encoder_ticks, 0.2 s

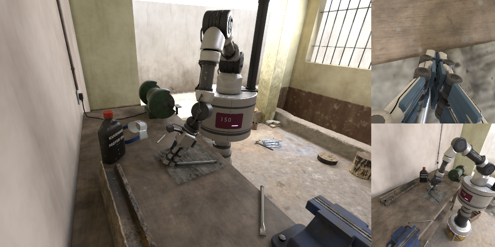R joints 22 56 108 -93 25 -32, 459 -289 910, 9 -49 -87, -99 -17 0, 2. Torso joints 189. Camera 1143 -194 1392, -91 -4 -41, -5 100 2
2295,2689,3278,988,2336,1684,2,189

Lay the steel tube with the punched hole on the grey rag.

2296,2690,3277,989,2334,1682,0,189
